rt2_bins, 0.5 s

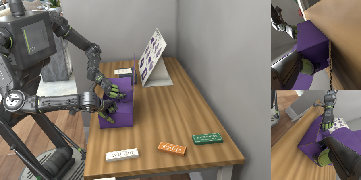R 550 -130 43, 36 21 -91, -34 94 8, 3, tips 12 37 122, 23 54 122, 1 55 123, -10 43 53, -22 42 51. L 511 91 53, 87 30 -40, -32 95 1, 0, tips 17 -37 124, 25 -49 125, 6 -48 126, -10 -43 56, -22 -42 51. Base. Camera 1048 -1016 701, -34 82 -45, 93 36 -6

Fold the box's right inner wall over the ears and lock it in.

0 129 131 142 136 131 128 235 122 102 140 129 137 131 125 141 134 128 128 127 128 128 128 129 128 128 128 128 128 255 128 128 128 128 128 128 128 128 128 128 128 128 128 128 128 128 128 128
